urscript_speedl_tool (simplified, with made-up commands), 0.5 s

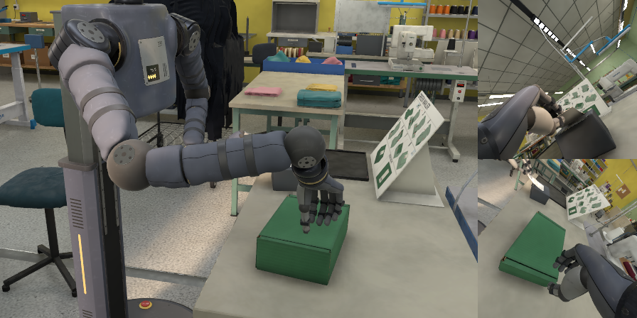R 157 446 865, 0 100 0, 50 0 87, 30, tips 15 25 124, 21 69 126, 4 69 125, -13 70 122, -27 72 109. L 78 485 1410, 92 38 0, -38 92 0, 0, tips 15 -39 124, 21 -51 125, 4 -51 125, -13 -47 122, -28 -49 110. Base. Camera 591, 1 34 94, 100 -2 0

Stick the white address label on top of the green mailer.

right: speedl(in_tool([0.000, 0.000, 0.000, 0.00, 0.00, 0.00]), a=5)
right: rq_move(176)
right: set_thumb([0.000, 0.000, 0.000])
right: set_index([0.000, 0.000, 0.000])
right: set_middle([0.000, 0.000, 0.000])
right: set_ring([0.000, 0.000, 0.000])
right: set_little([0.000, 0.000, 0.000])
left: speedl(in_tool([-0.001, -0.124, -0.064, 0.00, 0.00, 0.00]), a=5)
left: rq_move(255)
left: set_thumb([0.000, -0.003, -0.002])
left: set_index([-0.001, 0.002, -0.001])
left: set_middle([0.002, 0.002, -0.001])
left: set_ring([0.000, 0.000, 0.000])
left: set_little([0.000, 0.000, 0.000])
set_base([0.000, 0.000, 0.000])
